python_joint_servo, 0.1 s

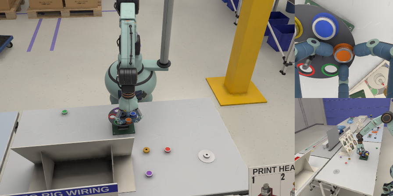R joints -1 19 107 -1 45 -5, 450 9 81, 0 -1 -100, 99 12 0, 36, tips 0 -27 132, 22 12 132, -23 12 132. Torso joints 268. Base. Camera 1454 64 990, -79 2 -61, 1 100 2
arm.servo_j([-0.025, 0.332, 1.874, -0.016, 0.793, -0.090])
arm.gripper.move(0.036)
arm.move_thumb(0.000, -0.027, 0.132)
arm.move_index(0.022, 0.012, 0.132)
arm.move_middle(-0.023, 0.012, 0.132)
torso.move(0.268)
base.move(0.000, 0.000, 0.000)

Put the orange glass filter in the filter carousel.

arm.servo_j([-0.041, 0.326, 1.832, -0.017, 0.838, -0.082])
arm.gripper.move(0.037)
arm.move_thumb(0.000, -0.026, 0.133)
arm.move_index(0.023, 0.013, 0.133)
arm.move_middle(-0.023, 0.013, 0.133)
